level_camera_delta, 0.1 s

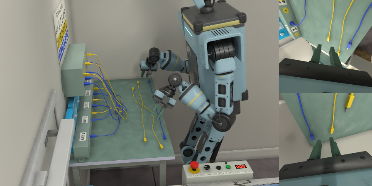R 19 913 2049, -29 85 43, -95 -19 -26, 26. L 61 869 1443, -51 76 -40, 85 51 -12, 26. Base. Camera 982, -1 46 89, 100 2 0

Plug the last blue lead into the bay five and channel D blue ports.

R525505513497514498500 L536534493500482490500 B500500500
